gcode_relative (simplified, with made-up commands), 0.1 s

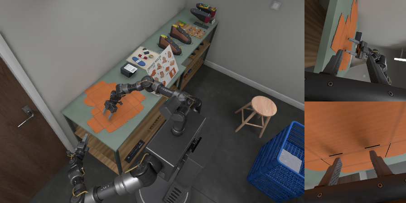R 677 -37 28, 11 56 -82, -98 19 0, 62. L 619 222 97, 46 -87 -15, 0 -17 99, 53. Base. Camera -88 520 1443, 31 -52 -80, -81 -58 6

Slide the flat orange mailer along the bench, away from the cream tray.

T1 G91 G1 X0.3 Y0.0 Z-4.0
T2 G91 G1 X0.2 Y0.2 Z0.6 A0.0 B0.0 C0.0 S12.9
